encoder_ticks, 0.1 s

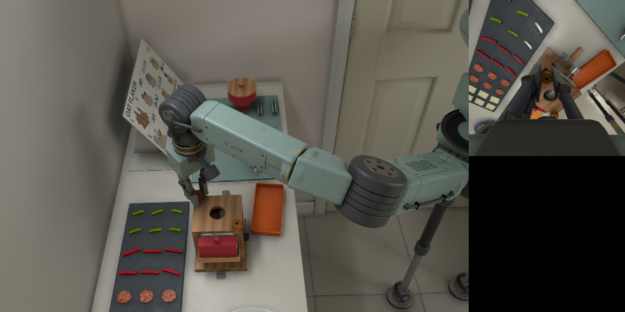R joints -34 118 92 77 63 94 -162, 793 -78 913, 0 0 -100, -88 -47 0, 20. Torso joints 530. Camera 781 599 1728, -8 -68 -73, -98 17 -5
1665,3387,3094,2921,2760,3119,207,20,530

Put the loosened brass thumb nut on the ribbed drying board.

1663,3387,3093,2923,2760,3119,207,0,530
